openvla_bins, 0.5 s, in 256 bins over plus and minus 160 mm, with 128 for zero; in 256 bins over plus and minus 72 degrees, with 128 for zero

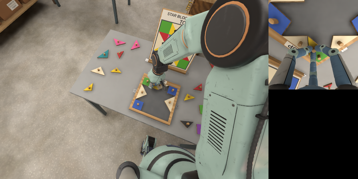R 121 -34 742, 1 40 92, -99 -12 6, 7, tips 0 -11 146, 12 7 146, -9 5 146. Base. Head 21 67. Camera 714, 0 -39 -92

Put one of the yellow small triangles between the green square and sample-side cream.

129 128 136 128 128 129 0 128 128 128 128 128 128 128 128 128 128 128 128 128 128
